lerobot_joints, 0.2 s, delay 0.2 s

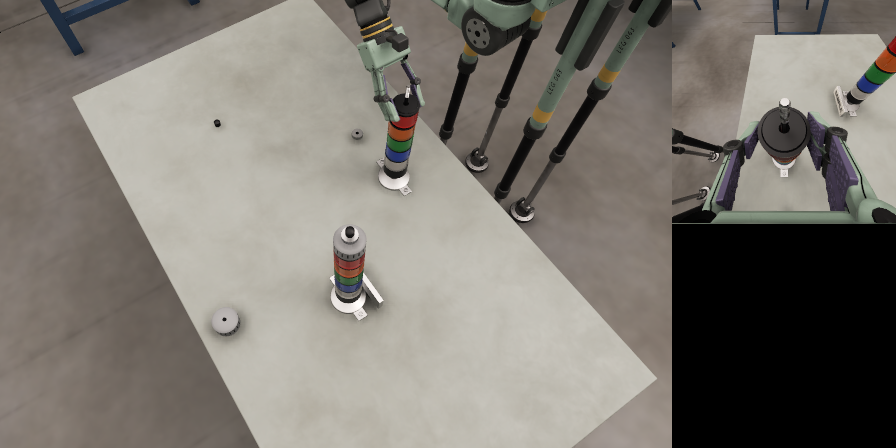R joints 85 89 -61 135 -44 74 -35, 516 61 269, 1 71 -71, 100 -2 0, 57. Torso joints 616. Base. Camera 1010 578 1117, -24 -38 -89, -84 55 -1
{"j1.pos": 85.2, "j2.pos": 88.6, "j3.pos": -61.1, "j4.pos": 134.7, "j5.pos": -44.1, "j6.pos": 74.0, "j7.pos": -34.7, "grip.pos": 48, "t1.pos": 615.6, "forward.pos": 0.0, "left.pos": 0.0, "turn_left.pos": 0.0}

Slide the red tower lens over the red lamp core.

{"j1.pos": 85.3, "j2.pos": 88.3, "j3.pos": -61.5, "j4.pos": 134.9, "j5.pos": -44.5, "j6.pos": 73.8, "j7.pos": -34.8, "grip.pos": 43, "t1.pos": 615.5, "forward.pos": 0.1, "left.pos": 0.2, "turn_left.pos": 0.0}
